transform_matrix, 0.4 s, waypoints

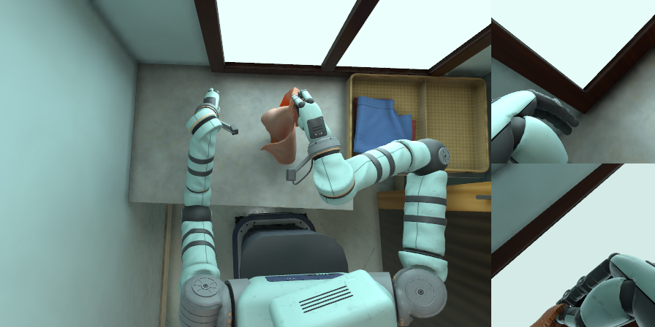R 503 14 1234, 72 17 -67, 66 15 74, 0, tips 13 32 105, 18 40 105, 4 38 105. L 581 215 908, 0 0 -100, -100 5 0, 51, tips 12 -8 104, 17 -71 105, 4 -71 106. Base. Camera 280 139 1989, 11 -1 -99, -5 -100 0
right matrix: -0.229 0.656 0.719 0.503 0.973 0.154 0.170 0.014 0.001 0.739 -0.674 1.234; gripper: 0.000; thumb: 0.013 0.032 0.105; index: 0.018 0.040 0.105; middle: 0.004 0.038 0.105
left matrix: -0.050 -0.999 -0.001 0.581 -0.999 0.050 0.005 0.215 -0.005 0.001 -1.000 0.908; gripper: 0.051; thumb: 0.012 -0.008 0.104; index: 0.017 -0.071 0.105; middle: 0.004 -0.071 0.106
base: 0.000 0.000 0.000

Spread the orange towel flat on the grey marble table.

right matrix: -0.230 0.652 0.722 0.503 0.973 0.152 0.172 0.014 0.002 0.742 -0.670 1.236; thumb: 0.017 0.066 0.085; index: 0.015 0.018 0.091; middle: 0.005 0.026 0.098
left matrix: -0.050 -0.999 -0.001 0.581 -0.999 0.050 0.005 0.214 -0.005 0.001 -1.000 0.908; gripper: 0.050; index: 0.018 -0.072 0.105; middle: 0.004 -0.071 0.105
